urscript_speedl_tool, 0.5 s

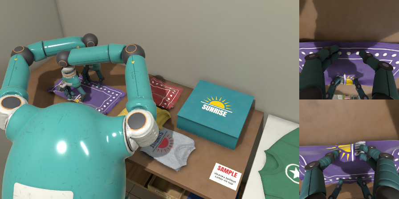R -352 879 971, 2 100 7, -88 -2 48, 50, tips 0 -34 145, 12 33 146, -12 33 146. L -287 879 1084, -6 100 -6, 87 2 -49, 50, tips 0 34 146, 12 -33 147, -12 -33 147. Base. Camera 897, 0 68 74, 100 0 0

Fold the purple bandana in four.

speedl(in_tool([0.000, 0.000, 0.001, 0.00, 0.00, 0.00]), a=5) # right
rq_move(178) # right
set_thumb([0.000, 0.013, 0.000]) # right
set_index([0.000, -0.011, -0.002]) # right
set_middle([0.000, -0.015, 0.000]) # right
speedl(in_tool([0.000, 0.000, -0.001, 0.00, 0.00, 0.00]), a=5) # left
rq_move(179) # left
set_thumb([0.000, -0.014, -0.001]) # left
set_index([0.000, 0.013, -0.001]) # left
set_middle([0.000, 0.014, 0.000]) # left
set_base([0.000, 0.000, 0.000])
